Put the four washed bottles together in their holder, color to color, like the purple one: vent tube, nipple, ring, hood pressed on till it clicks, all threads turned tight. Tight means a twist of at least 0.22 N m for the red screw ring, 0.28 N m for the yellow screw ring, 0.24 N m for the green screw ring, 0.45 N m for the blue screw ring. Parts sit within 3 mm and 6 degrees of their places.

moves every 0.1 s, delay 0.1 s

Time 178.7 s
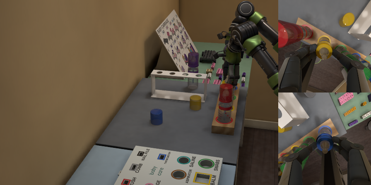C526 R592661648498600500570501572036t500473645i512526646m488526646e669646619 L579659601490599498478500598036t500527645i512473646m488473647e629646522

R501503499499549499500 L501509499500512501500
R501503500499556499500 L501506498500541501500
R500503500499558499500 L501504498499560501500
R500502501499556500500 L501504498499568501500
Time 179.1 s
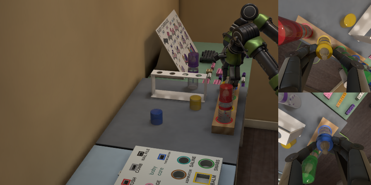C526 R593661648500600499596500529036t500473645i512526646m488526646e675645616 L579661601489599499490500599036t500527645i512474646m488474646e630646521

R499498500500541500500 L500503499499571501500
R500493500500521500500 L500502499500568501500
R500493500501492501500 L500498499500550500500
R500494500501468501500 L500493499500525500500
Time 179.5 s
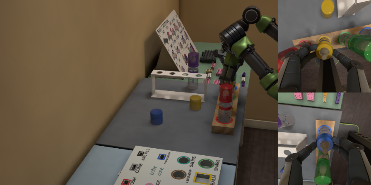C526 R592660648501600499599499488036t500473645i512526646m488526646e679645615 L579661601489599506561502580036t500527645i512474646m488474646e625645525

R501497499501451501500 L501493499500490499500
R501498499501444501500 L501494500501461499500
R501498499501443502500 L502497500501441499500
R501499499501445502500 L501498500501433499500
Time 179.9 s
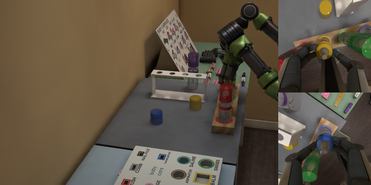C526 R592659648500600500592500538036t500473645i512526646m488526646e675646616 L579659601489599505551501586037t500527645i512473646m488474646e624645526

R501504499500461502500 L500499500502431499500
R500509499500481501500 L500500501502434499500
R500509500499510500500 L500504501502452500500
R500505500499534499500 L501508501501477501500
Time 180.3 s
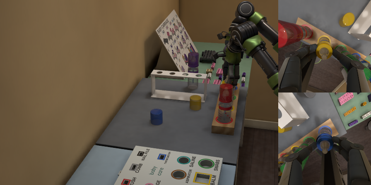C526 R592661648498600500570501572036t500473645i512526646m488526646e669646619 L579659601490599498478500598037t500527645i512473646m488474646e629646522

R501503500499550499500 L501509499500512501500
R500503500499556499500 L501506498500541501500
R500503500499558499500 L501504498499560501500
R500503500499556500500 L500504499499568501500
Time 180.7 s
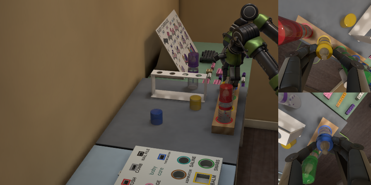C526 R592661648500600499596500529036t500473645i512526646m488526646e675645616 L579661601489599499490500599036t500527645i512474646m488474646e630646521

R500503500500541500500 L500504499499571501500
L500503499500568501500
L500503499500550500500
R500502500 L500503499500529500500
